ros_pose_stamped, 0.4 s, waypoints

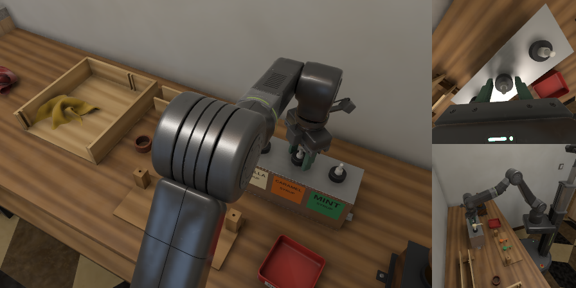R 675 165 158, 0 0 -100, -34 -94 0, 48. Camera 184 -73 805, 44 48 -76, 73 -68 -1
pose: {position: {x: 0.6752, y: 0.1652, z: 0.1579}, orientation: {x: -0.985, y: 0.172, z: 0.001, w: 0.000}}
gripper: {position: 0.0480}

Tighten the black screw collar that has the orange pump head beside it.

pose: {position: {x: 0.6756, y: 0.1654, z: 0.1582}, orientation: {x: -0.963, y: -0.269, z: 0.002, w: 0.000}}
